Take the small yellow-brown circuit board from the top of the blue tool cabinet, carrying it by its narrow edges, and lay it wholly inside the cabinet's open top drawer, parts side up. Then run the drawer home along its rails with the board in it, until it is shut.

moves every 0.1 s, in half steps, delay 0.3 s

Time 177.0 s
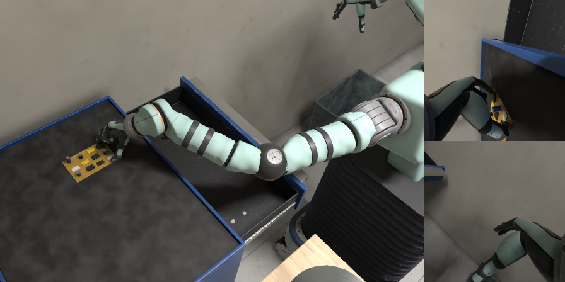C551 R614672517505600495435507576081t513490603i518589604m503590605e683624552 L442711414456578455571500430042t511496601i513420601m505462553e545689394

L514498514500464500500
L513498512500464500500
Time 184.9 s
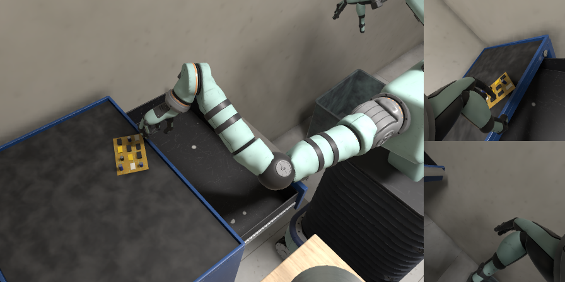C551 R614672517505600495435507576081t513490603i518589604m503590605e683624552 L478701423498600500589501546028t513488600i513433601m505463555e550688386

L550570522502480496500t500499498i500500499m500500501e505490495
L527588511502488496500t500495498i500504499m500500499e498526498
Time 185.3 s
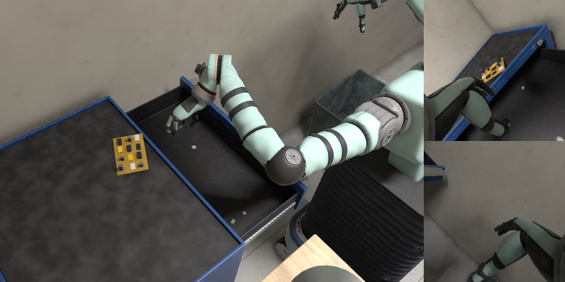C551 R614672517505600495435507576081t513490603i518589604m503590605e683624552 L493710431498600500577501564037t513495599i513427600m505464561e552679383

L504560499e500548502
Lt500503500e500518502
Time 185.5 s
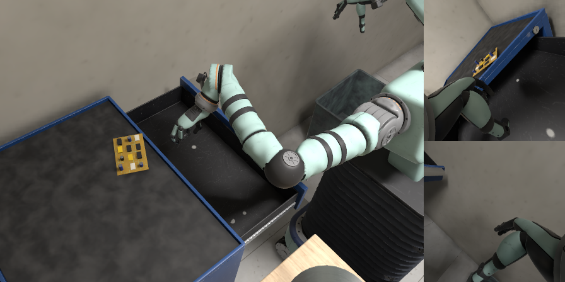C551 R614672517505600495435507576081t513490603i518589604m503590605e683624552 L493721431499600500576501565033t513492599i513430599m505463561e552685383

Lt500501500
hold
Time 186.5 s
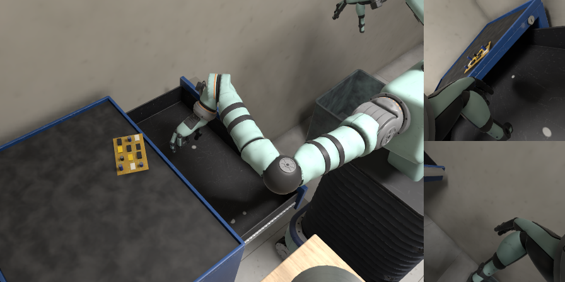C551 R614672517505600495435507576081t513490603i518589604m503590605e683624552 L493718431500600501578500563045t512500601i513421602m505464562e552685382

L436448464504524499500e488532519
L419474456504528500500e482548528
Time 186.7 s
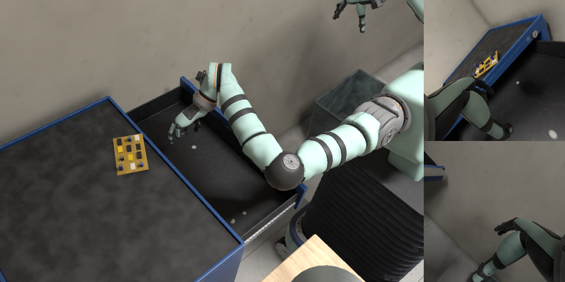C551 R614671517505600495435507576081t513490603i518589604m503590605e683623552 L490707429500600502580499559045t512500602i513421602m505464562e552682383

L413494451506528501500
L413502451506528501500
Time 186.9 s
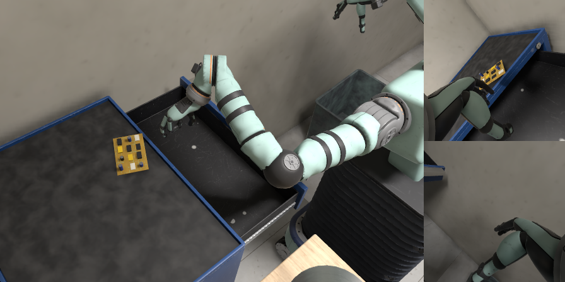C551 R614672517505600495435507576081t513490603i518589604m503590605e683624552 L483701426501600504585497552046t512500602i513421603m505464562e550685385

L421502454504526502500
L430502461502524502500
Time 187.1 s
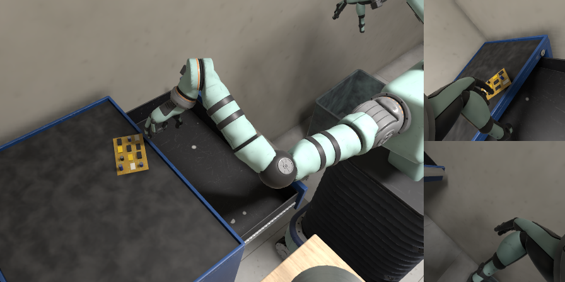C551 R613672517505600495435507576081t513490603i518589604m503590605e683624552 L474700420503600507590494542046t512500602i513421603m505464562e548689389

L449512471501516504500
L472520482500508504500
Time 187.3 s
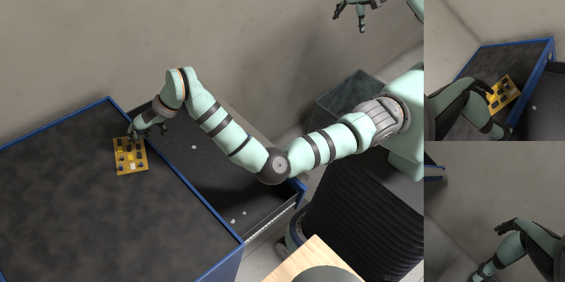C551 R614672517505600495435507576081t513490603i518589604m503590605e683624552 L464701415505600509594492533046t512500602i513421603m505464562e546689393

L489514491
L498502498500500504500
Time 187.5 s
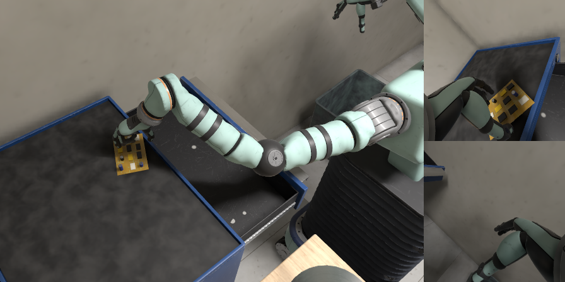C551 R614672517505600495435507576081t513490603i518589604m503590605e683624552 L458702412506599509596492526046t512500602i513421603m505464562e544688397

hold
hold
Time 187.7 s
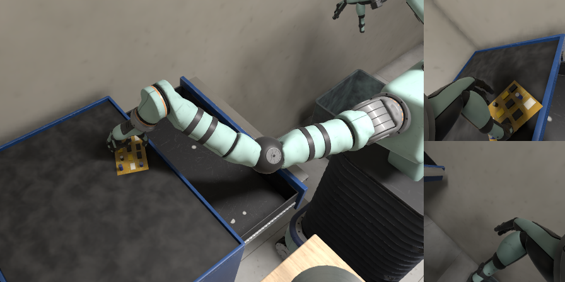C551 R614672517505600495435507576081t513490603i518589604m503590605e683624552 L456705411505599509597492525046t512500602i513421603m505464562e544688398

L506506501500500500500
L508516503500500498500
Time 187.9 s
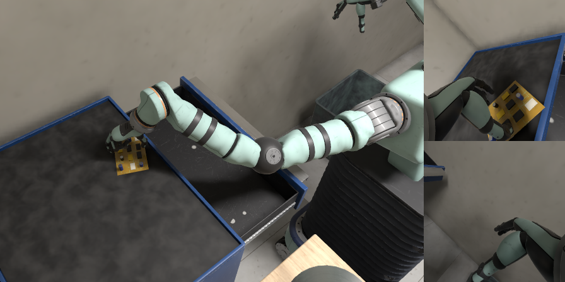C551 R614672517505600495435507576081t513490603i518589604m503590605e683624552 L456705411504599509597494525046t512500602i513421603m505464562e544688397

L508516501
L506510501
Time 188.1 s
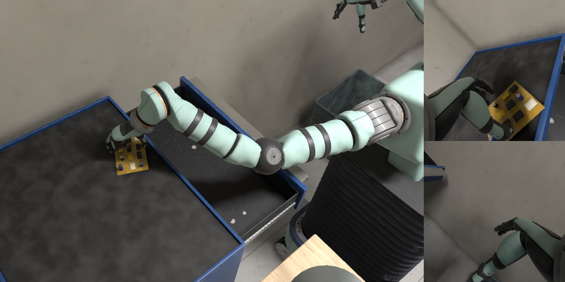C551 R614672517505600495435507576081t513490603i518589604m503590605e683624552 L456705411504599509597494525046t512500602i513421603m505464562e544689397

L504504500
hold
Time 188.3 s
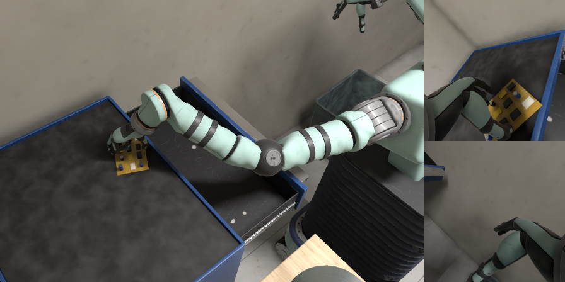C551 R614672517505600495435507576081t513490603i518589604m503590605e683624552 L457708411505599509597493525046t512500602i513421603m505464562e544690396

hold
hold
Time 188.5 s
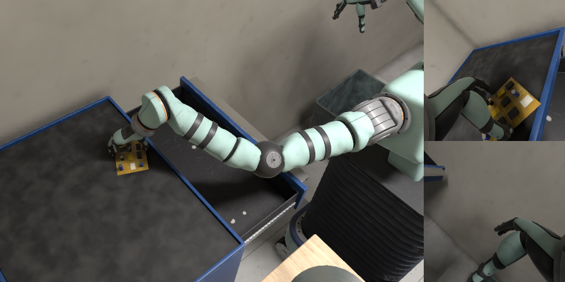C551 R614672517505600495435507576081t513490603i518589604m503590605e683624552 L457709411505599509597493525046t512500602i513421603m505464562e544691396

L506496501500500502500
L508498501
L506504499
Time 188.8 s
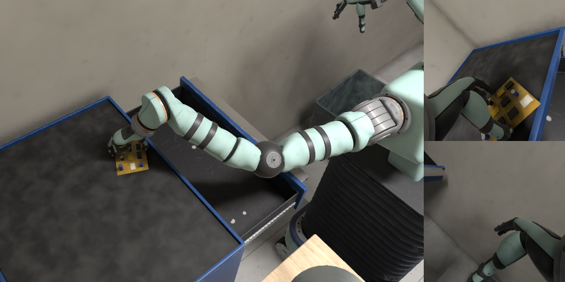C551 R614672517505600495435507576081t513490603i518589604m503590605e683624552 L457709411505599509597493525046t512500602i513421603m505464562e544691396

L506506499
L504504500t499500500
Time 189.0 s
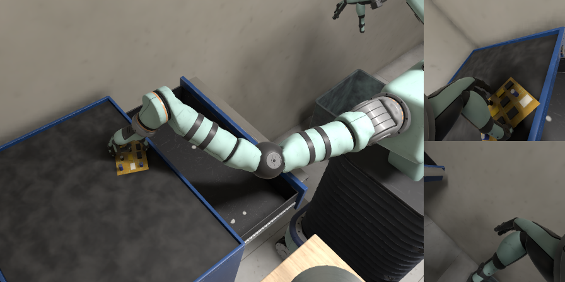C551 R614672517505600495435507576081t513490603i518589604m503590605e683624552 L457709411504600509597494525046t512500602i513421603m505464562e545691395

hold
hold
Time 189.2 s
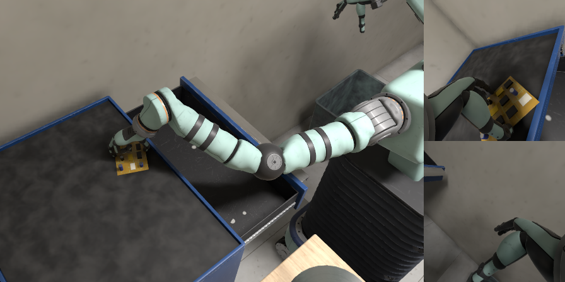C551 R614672517505600495435507576081t513490603i518589604m503590605e683624552 L457710411504600509597494525046t513500602i513420602m505464562e545692395

Lt500499499i500504497
Lt501496498i500503500
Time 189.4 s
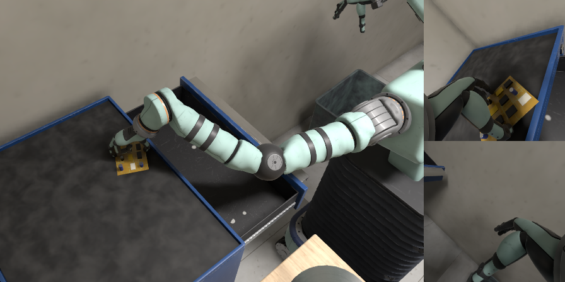C551 R614672517505600495435507576081t513490603i518589604m503590605e683624552 L457710411504600509597494525046t512500602i513420602m505464562e545692395

L504502500t501494500i500506501m500500499
Lt500492500i500508501m500500497
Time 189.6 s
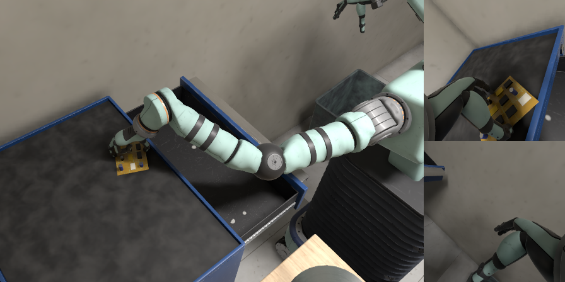C551 R614672517505600495435507576081t513490603i518589604m503590605e683624552 L457710411504600509597494525046t512500601i513421602m505464562e545692395

Li500509500
Lm500500497
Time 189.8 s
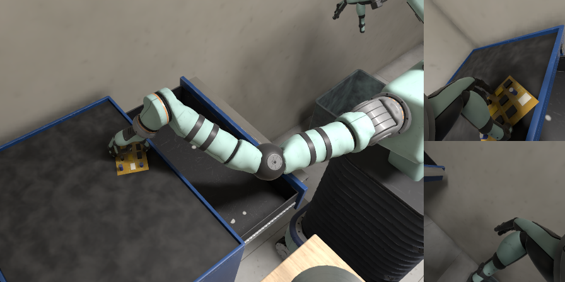C551 R614672517505600495435507576081t513490603i518589604m503590605e683624552 L457710411504600509597494525044t513498600i513421602m505464562e545692395

Lm500500497
hold
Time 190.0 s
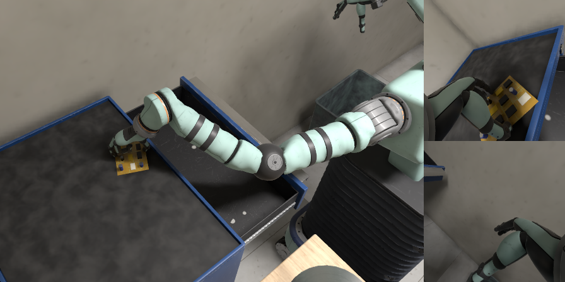C551 R614672517505600495435507576081t513490603i518589604m503590605e683624552 L457710411504600509597494525043t513497601i513421602m505464560e545692395

Lm500500497
Lt500493499i501512500
